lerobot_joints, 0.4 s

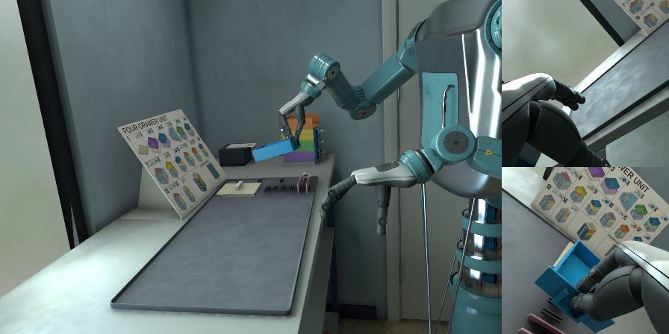R joints 43 41 -36 128 30 -104 64, 466 -219 970, -1 8 -100, 97 -25 -3, 0, tips 15 40 124, 22 51 126, 1 52 125. L joints -22 20 -5 141 -7 -51 24, 388 243 883, 42 0 -91, -91 0 -42, 96, tips 15 12 123, 21 -106 124, 4 -106 125. Torso joints 316. Base. Camera 532 990 1184, 6 -97 -23, -99 -3 -9
{"right_j1.pos": 42.7, "right_j2.pos": 41.0, "right_j3.pos": -35.7, "right_j4.pos": 128.4, "right_j5.pos": 30.2, "right_j6.pos": -104.0, "right_j7.pos": 63.6, "right_grip.pos": 0, "right_thumb_x.pos": 15.2, "right_thumb_y.pos": 40.4, "right_thumb_z.pos": 123.7, "right_index_x.pos": 21.8, "right_index_y.pos": 51.2, "right_index_z.pos": 125.9, "right_middle_x.pos": 1.3, "right_middle_y.pos": 51.7, "right_middle_z.pos": 125.0, "left_j1.pos": -21.7, "left_j2.pos": 20.0, "left_j3.pos": -4.9, "left_j4.pos": 140.9, "left_j5.pos": -6.6, "left_j6.pos": -50.7, "left_j7.pos": 24.1, "left_grip.pos": 100, "left_thumb_x.pos": 15.2, "left_thumb_y.pos": 12.0, "left_thumb_z.pos": 123.1, "left_index_x.pos": 21.2, "left_index_y.pos": -105.7, "left_index_z.pos": 124.2, "left_middle_x.pos": 4.1, "left_middle_y.pos": -106.2, "left_middle_z.pos": 125.3, "t1.pos": 315.9, "forward.pos": 0.0, "left.pos": 0.0, "turn_left.pos": 0.0}

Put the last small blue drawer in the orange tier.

{"right_j1.pos": 33.2, "right_j2.pos": 58.5, "right_j3.pos": -19.4, "right_j4.pos": 131.0, "right_j5.pos": 44.1, "right_j6.pos": -95.1, "right_j7.pos": 58.5, "right_grip.pos": 0, "right_thumb_x.pos": 22.5, "right_thumb_y.pos": 78.5, "right_thumb_z.pos": 101.6, "right_index_x.pos": 17.0, "right_index_y.pos": 21.3, "right_index_z.pos": 108.9, "right_middle_x.pos": 4.8, "right_middle_y.pos": 39.8, "right_middle_z.pos": 118.1, "left_j1.pos": -21.8, "left_j2.pos": 19.9, "left_j3.pos": -5.0, "left_j4.pos": 140.8, "left_j5.pos": -6.8, "left_j6.pos": -50.6, "left_j7.pos": 24.1, "left_grip.pos": 100, "left_thumb_x.pos": 15.2, "left_thumb_y.pos": 12.0, "left_thumb_z.pos": 123.1, "left_index_x.pos": 21.2, "left_index_y.pos": -105.6, "left_index_z.pos": 124.2, "left_middle_x.pos": 4.1, "left_middle_y.pos": -106.2, "left_middle_z.pos": 125.3, "t1.pos": 316.7, "forward.pos": 0.0, "left.pos": 0.2, "turn_left.pos": 0.0}
